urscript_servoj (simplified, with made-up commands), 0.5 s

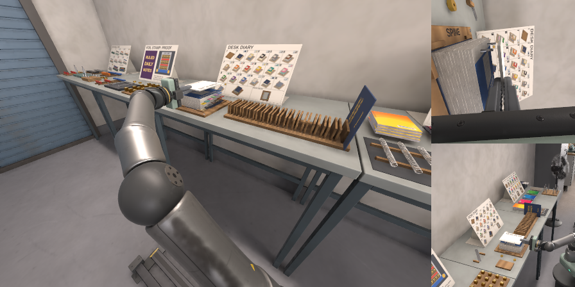R joints -62 41 -60 64 126 -55 -3, 698 156 100, 73 -69 0, 0 0 100, 3. Torso joints 75. Base. Head -9 34. Camera 20 137 256, 82 -12 -56, -15 -99 0
servoj([-1.0908, 0.7069, -1.0459, 1.1124, 2.1960, -0.9608, -0.0518])
rq_move(248)
set_torso([0.075])
set_base([0.000, 0.000, 0.0000])
set_head([-0.1508, 0.5942])

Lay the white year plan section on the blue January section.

servoj([-1.0992, 0.7073, -1.0495, 1.1289, 2.1879, -0.9579, -0.0378])
rq_move(255)
